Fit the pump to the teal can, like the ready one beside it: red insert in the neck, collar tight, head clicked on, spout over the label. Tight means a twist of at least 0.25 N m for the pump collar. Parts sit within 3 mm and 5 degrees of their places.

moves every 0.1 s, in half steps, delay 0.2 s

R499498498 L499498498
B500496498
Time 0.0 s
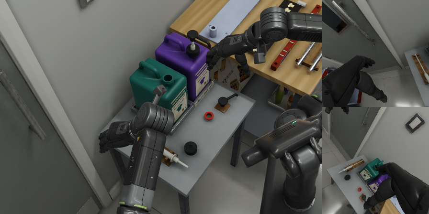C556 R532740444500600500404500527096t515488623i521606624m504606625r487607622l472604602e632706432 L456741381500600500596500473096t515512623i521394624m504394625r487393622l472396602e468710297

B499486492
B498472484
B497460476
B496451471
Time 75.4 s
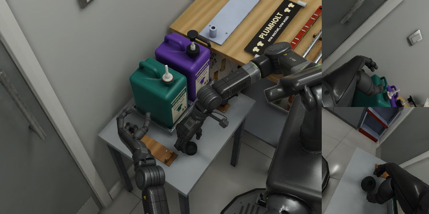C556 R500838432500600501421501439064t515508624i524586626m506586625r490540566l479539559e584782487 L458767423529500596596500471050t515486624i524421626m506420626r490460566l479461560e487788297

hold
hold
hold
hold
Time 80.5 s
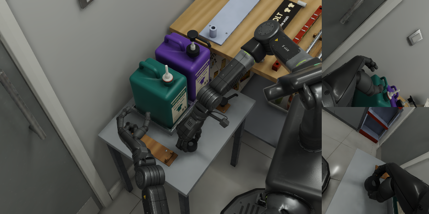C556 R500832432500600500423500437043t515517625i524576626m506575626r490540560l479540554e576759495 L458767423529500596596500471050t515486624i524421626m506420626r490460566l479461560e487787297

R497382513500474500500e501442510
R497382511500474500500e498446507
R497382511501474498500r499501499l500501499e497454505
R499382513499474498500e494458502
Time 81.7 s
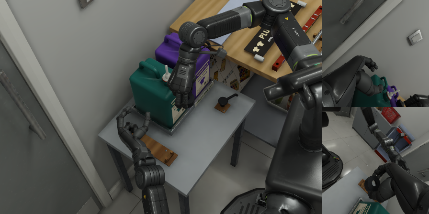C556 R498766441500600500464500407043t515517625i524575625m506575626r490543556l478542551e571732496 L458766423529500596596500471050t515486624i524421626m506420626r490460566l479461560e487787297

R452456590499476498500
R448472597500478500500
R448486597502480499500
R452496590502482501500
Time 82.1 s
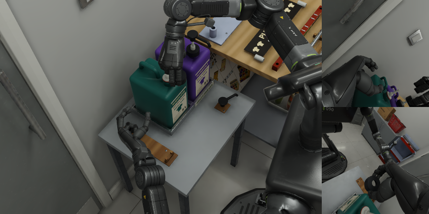C556 R490754456500600499481499402043t515517625i524575625m506575626r490543556l478542551e561729492 L458767423529500596596500471050t515486624i524421626m506420626r490460566l479461560e487787297

R469516561502488499500
R485532529e480504489
R498530507
R501512502502500501500t502519496
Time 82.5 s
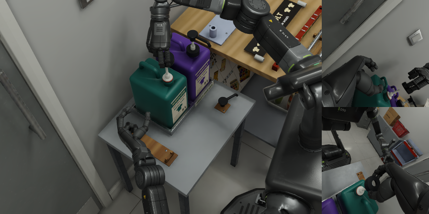C556 R482755471500600499491499400043t515517625i524575625m506575626r490543556l478542551e552729488 L458767423529500596596500471050t515486624i524421626m506420626r490460566l479461560e487787297

hold
hold
hold
hold
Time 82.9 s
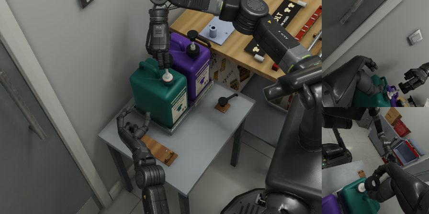C556 R482758472500600500492500400043t515517624i524576625m506575626r490543556l478542551e553729488 L458766423529500596596500471050t515486624i524421626m506420626r490460566l479461560e487787297

hold
R503520495501500502500
R502544493501500504500
R503564495499500504500
R501568498
R502564499
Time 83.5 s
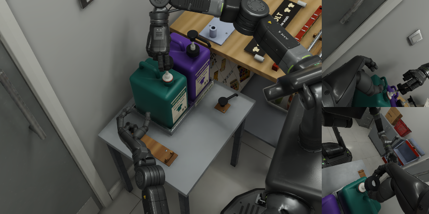C556 R482763471499600500492500400043t516517624i524576625m506575626r490543556l478542551e555733489 L458766423529500596596500471050t515486624i524421626m506420626r490460566l479461560e487787297

R501554498
R501536498
R501524498e504504501
R501516498
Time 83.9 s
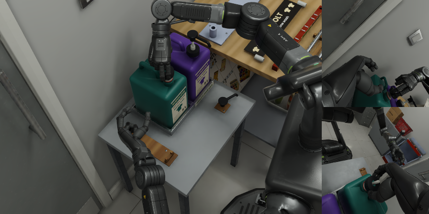C556 R482775471498600499492499400043t516517624i524576625m506575626r490543556l478542551e556739490 L458766423529500596596500471050t515486624i524421626m506420626r490460566l479461560e487787297

R502514499
R502514499
R502514499
R501508498
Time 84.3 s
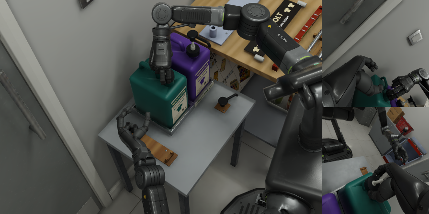C556 R482779471498600500492499400043t516517624i524576625m506575626r490543556l478542551e556739491 L458766423529500596596500471050t515486624i524421626m506420626r490460566l479461560e487787297

hold
hold
R499500498500516500500
R501500498500534500500
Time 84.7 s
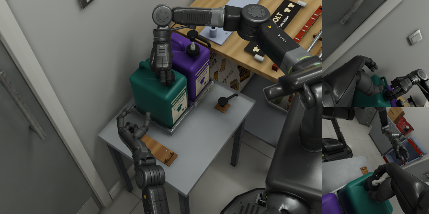C556 R482780471498600500492499400043t516517624i524575625m506574625r490543556l478542551e557740491 L459766423529500596596500471050t515486624i524421626m506420626r490460566l479461560e487787297

R502500499500554500500
R502500499498568501500
R500502500498590501500e577494530
R500502500498608501500
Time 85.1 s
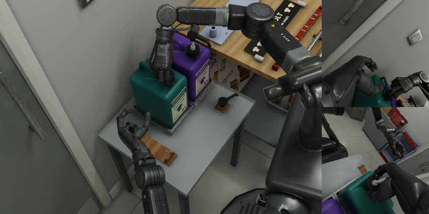C556 R482780472498600500468500405043t515517624i524575625m507574625r490543556l478542551e565740494 L458766423529500596596500471050t515486624i524421626m506420626r490460566l479461560e487787297

R500500500496610501500
R500500500496604501500
R500500500496596501500
R499502498498594501500
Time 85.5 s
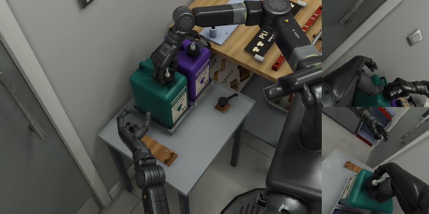C556 R482781472498600500417498445043t516517624i524575625m507574625r490543556l478542551e578738499 L459766423529500596596500471050t515486624i524421626m506420626r490460566l479461560e487788297

R499502498498594501500
R499502498498598501500
R500502500498604501500
R500502500499610502500
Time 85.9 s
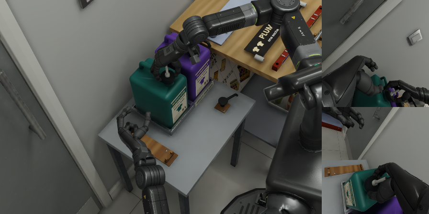C556 R482781472499600500400499503043t515517624i524575625m507574625r490543556l478542551e580735499 L459766423529500596596500471050t515486624i524421626m506420626r490460566l479461560e487787297

R502502499498618501500e423492478
R502502499498624501500
R500502500498628501500e395490457
R501502498498628501500e394488448
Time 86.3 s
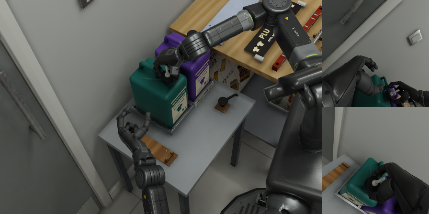C556 R482781472498600499427499568043t514516624i524575625m507574625r490543556l478542551e567734495 L459766423529500596596500471050t515486624i524421626m506420626r490460566l479461560e487787297

R501502498499628498500t505520497i498493499m500493498e400462441
R501502498499628498500e408438432
R501502498499626498500e418430427
R501502498498628499500e427436425
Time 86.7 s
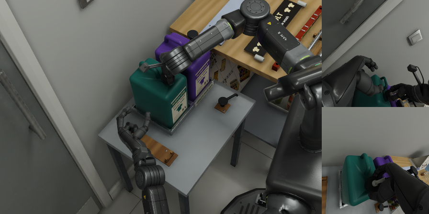C556 R483781472498600499501501600043t514516624i524574625m506574625r490543556l478542551e549727485 L458766423529500596596500471050t515486624i524421626m506420626r490460566l479461560e487787297

R501504498498628499500e433448423
R501502498498618501500e448458432
R499502498500590500500e466482451
R500500500499564502500
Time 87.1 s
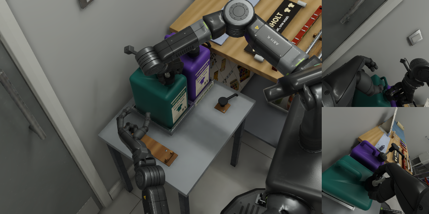C556 R483781471498600500574501567043t515517624i524575625m506574625r490543556l478542551e537716472 L458766423529500596596500471050t515486624i524421626m506420626r490460566l479461560e487788297

R500502500498546501500e486510485
R502502499498540501500e484484473
R500502500500528500500
Re490484480
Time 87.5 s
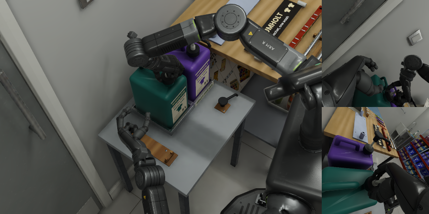C556 R483781471498600500595502531043t515517624i524576625m506575625r490543556l478542551e533716467 L458767423529500596596500471050t515486624i524421626m506420626r490460566l479461560e487787297

hold
hold
hold
R503502503t501510499i499494500m500495499
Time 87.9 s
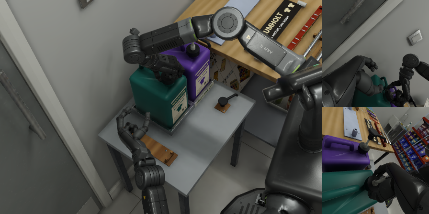C556 R482781471498600500597502523043t516517624i524576625m506575625r490543556l478542551e533713464 L458766423529500596596500471050t515486624i524421626m506420626r490460566l479461560e487788297

R503504503t500501500i500499500m500499500
R501502504501498502500t500499500i500501500m500501500
R501502504501492502500t501499500i500502500m500502500
R501500504500470500500t501499500i500502500m500502500
R502498501500444500500t500498500i500503500m500502500
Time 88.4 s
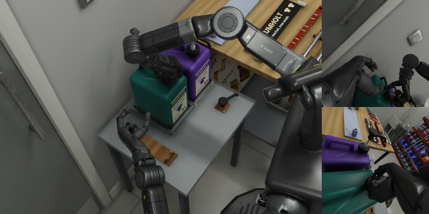C556 R482782471498600500597502524046t515515625i524577625m506576625r490543556l478542551e533713465 L458766423529500596596500471050t515486624i524421626m506420626r490460566l479461560e487788297

R502496499502414501500t500494500i500505500m500506500r500499502l500499501
R502496499502392501500t499496500m500505500r500498506l501498505e537450515
R502496499504380501500r500499504l500498504e548462532
R500496500504378499500r500497504l501498504e560480550
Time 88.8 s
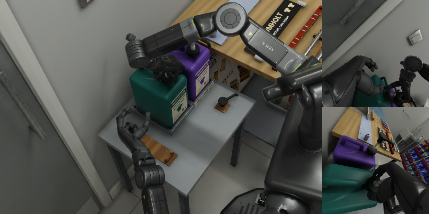C556 R482782472498600500579502561055t516511625i524581626m506581625r490542557l478541551e537707467 L458766423529500596596500471050t515486624i524421626m506420626r490460566l479461560e487788297

R500500500502378499500r500498504l501498503e567508569
R498498501502380501500l501499503e574518573
R500498500502378501500
R500496500502380501500r500500502l500500501
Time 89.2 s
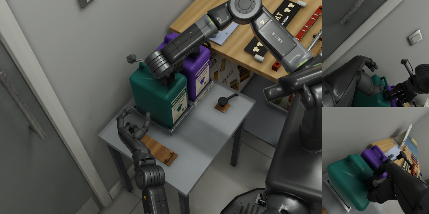C556 R482782472499600499511501599057t515510625i524583626m506582625r490539563l479538557e550706478 L458767423529500596596500471050t515486624i524421626m506420626r490460566l479461560e487787297

R500496500502378501500r500501502l500500501
R500498500502380501500
R499500498502386501500l500501501e587528544
R501500498502392501500
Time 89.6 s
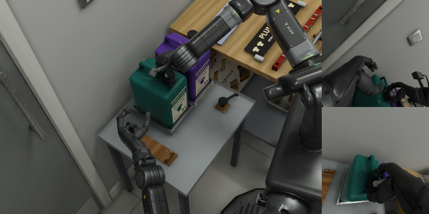C556 R482781472498600499436499577057t515510625i524582626m506582625r490540566l479538559e568710490 L459766423529500596596500471050t515486624i524421626m506420626r490460566l479461560e487787297

R501498498502402501500
R500500500502412499500m501502501
R498498501502420501500
R499498498502420501500e511546516
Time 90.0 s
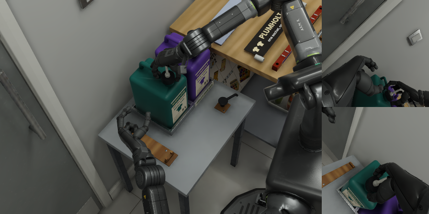C556 R482782471498600500402498518057t515510625i524583626m506582625r490540566l478539559e579715495 L458766423529500596596500471050t515486624i524421626m506420626r490460566l479461560e487787297

R501496498502420501500e502564514
R504498499502418499500e489576511
R501498498502410499500e470582504
R501500498502398499500e448574494
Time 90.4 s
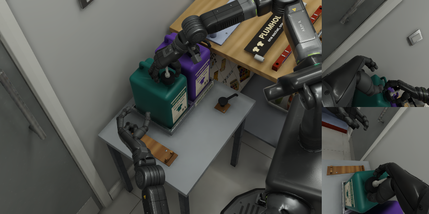C556 R482781471498600500406498466058t515510625i524583626m507583626r490540566l478539559e579726498 L458766423529500596596500471050t515486624i524421626m506420626r490460566l479461560e487787297

R503500495502386501500
R503496495502380501500
R503496495502384501500
R503496497502396501500e402498455
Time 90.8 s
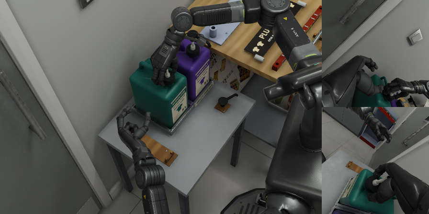C556 R482782471498600500448499415058t515510625i524583626m507583626r490540566l478539559e567737495 L458767423529500596596500471050t515486624i524421626m506420626r490460566l479461560e487787297

R501498498502422499500 L501498498
R501496498504456499500
hold
hold
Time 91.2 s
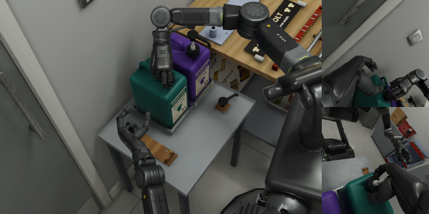C556 R482782471498600499507499400058t515510625i524583626m507583626r490540566l478539559e553737488 L458767423529500596596500471050t515486624i524421626m506420626r490460566l479461560e487788297

hold
Rt500502500i500498500m500497500
Rt500505500i500495500m500494500
hold
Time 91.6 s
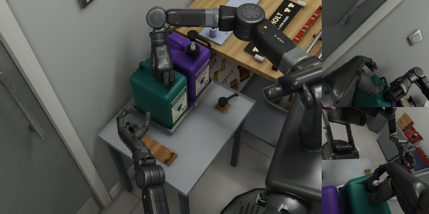C556 R482782471498600500510500400058t515510625i524583626m507583626r490540566l478539559e552736488 L458766423529500596596500471050t515486624i524421626m506420626r490460566l479461560e487788297

R502496499t500504500i500495500m500494500
Rt500499500i500495500m500494500
Ri500495500m500494500
Ri500498500m500499499
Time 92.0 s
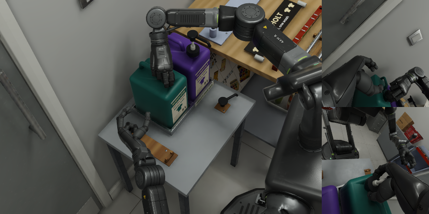C556 R482782471498600500510500400047t515514625i524577626m507576626r490540566l478539559e552736488 L458766423529500596596500471050t515486624i524421626m506420626r490460566l479461560e487788297

Rt500506499i500498499m499497498r500500499
Rt501512499i499495499m499494498r500500497l501500498
Rt501516498i499493499m500492498
R502498499500502500500t501514498r500500497l501500497
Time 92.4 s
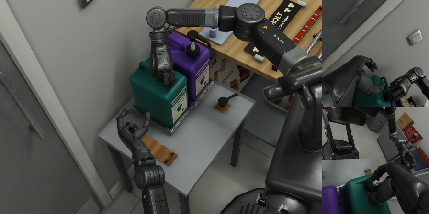C556 R482782471498600500510500400044t515515624i524575625m506574625r490540565l479539559e552736488 L458766423529500596596500471050t515486624i524421626m506420626r490460566l479461560e487788297

R502498499498524501500t501514498i499491499m500491498r500500497e518494512
R501498498498552501500r500500497l501500498
R500498500498584501500r500500497l500500498
R500498500498606501500r500500497l500500498e595496542
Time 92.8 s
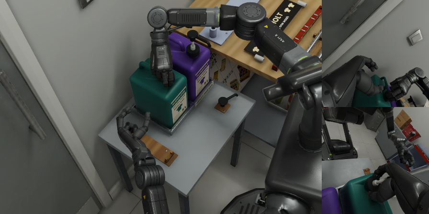C556 R482782471498600500495500400043t515516624i524574626m506573625r490540561l479539556e556736490 L458766423529500596596500471050t515486624i524421626m506420626r490460566l479461560e487787297

R500498500498618501500
R500498500498620501500t501515498r500501497l500501498e591472529
R500498500497610503500
R500498500497598503500e550462509
